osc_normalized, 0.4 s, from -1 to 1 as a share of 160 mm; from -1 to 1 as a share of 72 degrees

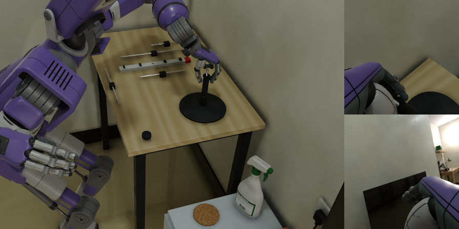R 244 -421 366, 72 42 -55, 67 -63 40, 96, tips 15 -12 123, 21 106 124, 4 106 125, -13 107 122. L 509 241 137, 0 -1 -100, -93 -37 0, 25, tips 15 -26 124, 24 -67 125, 6 -67 126, -10 -40 66. Base. Camera 541 -992 997, -9 76 -65, 99 16 5

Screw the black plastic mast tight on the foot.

[0.000, 0.000, 0.000, 0.000, 0.000, 0.000, -1.00, 0.000, 0.000, 0.000, 0.000, 0.000, 0.000, 0.000, 0.000, 0.000, 0.000, 0.000, 0.000, 0.001, 0.003, 0.003, -0.003, 0.000, 0.646, 0.47, 0.000, 0.000, 0.000, 0.000, 0.000, 0.000, 0.000, 0.000, 0.000, 0.000, 0.000, 0.000, 0.000, 0.000, 0.000]
